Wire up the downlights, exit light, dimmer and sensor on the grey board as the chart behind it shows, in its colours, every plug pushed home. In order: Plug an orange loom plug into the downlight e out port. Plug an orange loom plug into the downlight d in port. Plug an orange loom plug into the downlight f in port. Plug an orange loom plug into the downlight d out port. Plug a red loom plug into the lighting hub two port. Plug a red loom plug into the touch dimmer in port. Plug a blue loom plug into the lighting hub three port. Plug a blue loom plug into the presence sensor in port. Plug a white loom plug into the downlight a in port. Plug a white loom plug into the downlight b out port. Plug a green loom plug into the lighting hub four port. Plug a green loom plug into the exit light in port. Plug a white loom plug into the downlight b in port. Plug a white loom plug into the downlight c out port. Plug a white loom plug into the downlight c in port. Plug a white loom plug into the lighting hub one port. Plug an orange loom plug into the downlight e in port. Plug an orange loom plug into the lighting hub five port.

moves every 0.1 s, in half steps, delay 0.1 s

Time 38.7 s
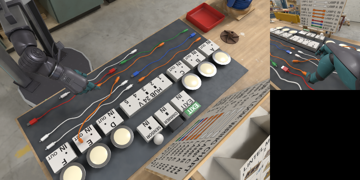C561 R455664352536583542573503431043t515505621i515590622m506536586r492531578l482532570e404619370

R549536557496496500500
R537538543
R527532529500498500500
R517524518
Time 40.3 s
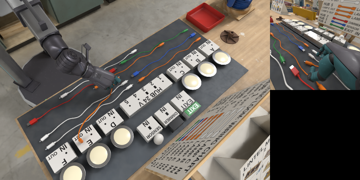C561 R476680365522589540588499452019t517521605i517574605m506536586r492531578l482532570e422630374

R507504497t500504500i500495500
R504502498t501503500i501496500
R503500499500500500500
Rt500500499i500499500
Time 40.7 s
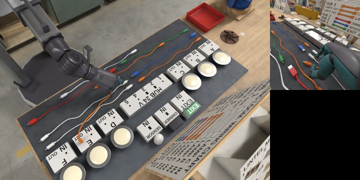C561 R477681365520590539589499455010t517527604i518568605m506536586r492531578l482532570e425631373

Rt500502499i500496498m500500499r500500499l501500499
Rt500499500i500499500m500500501r499500500l501500501
R500502500t500499500i500499500m500500501l500500501
R504512505t500500501i500501501
R507522512499498502500
R508530517
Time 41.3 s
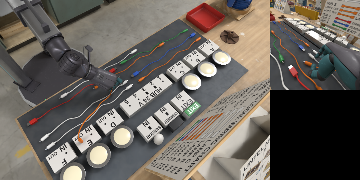C561 R477682365520590539589499455009t518527604i518566605m506536587r491531578l481532571e425631373

R508534517
R505530510
R502524504
R502516501
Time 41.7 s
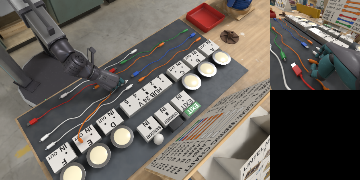C561 R478689369519590539590500456008t518528604i518567605m506536587r491531578l481532571e427637375

R500508500
hold
R501502498
hold
